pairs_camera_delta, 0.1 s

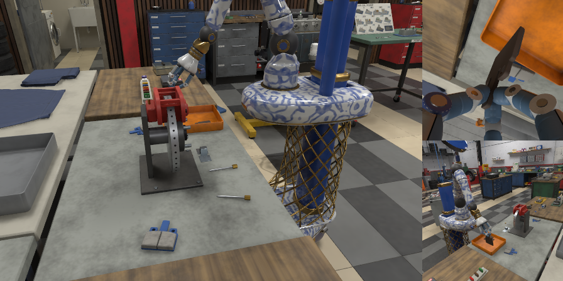R -159 -227 1288, -59 76 26, 20 45 -87, 1, tips 0 -11 146, 6 4 145, -6 4 144. Base. Camera 1318, -1 -89 -46

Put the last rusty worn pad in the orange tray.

position x=+1 y=+9 z=+6 rotation rx=+1.0 ry=-0.2 rz=+0.3 grip=+6 thumb thumb_x=+0 thumb_y=+22 thumb_z=-14 index index_x=-8 index_y=-16 index_z=-9 middle middle_x=+8 middle_y=-16 middle_z=-9 | base forward=+0 left=+0 turn_left=+0.0
